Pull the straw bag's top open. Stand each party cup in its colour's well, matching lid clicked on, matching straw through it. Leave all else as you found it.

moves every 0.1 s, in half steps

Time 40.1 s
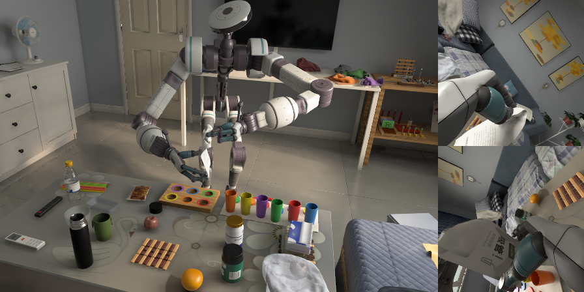C524 R490670585600497498499539408119t521488652i530628654m506628655e393676717 L495632576406505467467500594000t516451652i526437655m508444579e632610672

Rt500503501
Rm500500499
Rt500506501i500497500m500500501
Rt500505501
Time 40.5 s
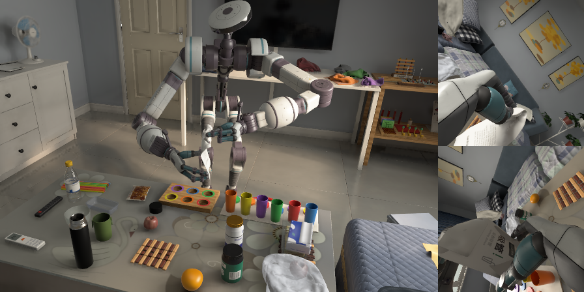C524 R490670585600497498499539408111t521493654i530623655m506627655e393676717 L495632576406505467467500594000t516451652i526437655m508444579e632610672

Ri500498500m500499500
Rt500501500
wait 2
Rm500499500
Rt500499500
hold
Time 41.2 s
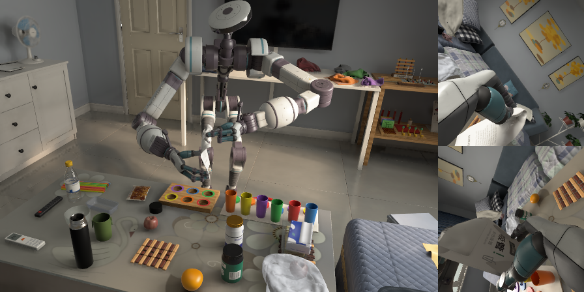C524 R490670585600497498500539408108t521495654i530622655m506625654e393676717 L495632576406505467467500594000t516451652i526437655m508444579e632610672

hold
hold
R500500500500498500500
R500500500501496498500t500497499i500503499m500502500
R498500499501494498500t500491497i500509497m500508498
